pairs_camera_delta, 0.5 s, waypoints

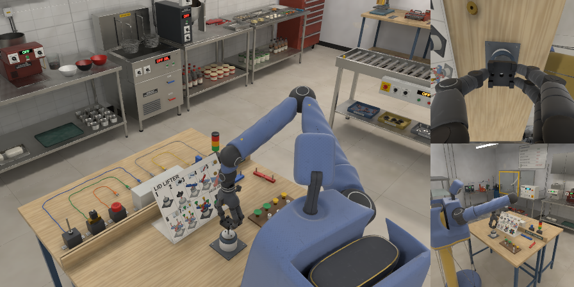R 61 352 1713, 3 86 51, 70 35 -63, 51, tips 0 -38 176, 15 35 178, -15 35 178. Base. Camera 1372, -1 -85 -53

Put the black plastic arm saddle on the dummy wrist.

position x=+2 y=+12 z=+1 rotation rx=-0.1 ry=-0.3 rz=-0.1 grip=-15 thumb thumb_x=+0 thumb_y=+15 thumb_z=-3 index index_x=+0 index_y=-12 index_z=-2 middle middle_x=+0 middle_y=-12 middle_z=-2 | base forward=+0 left=+0 turn_left=+0.0
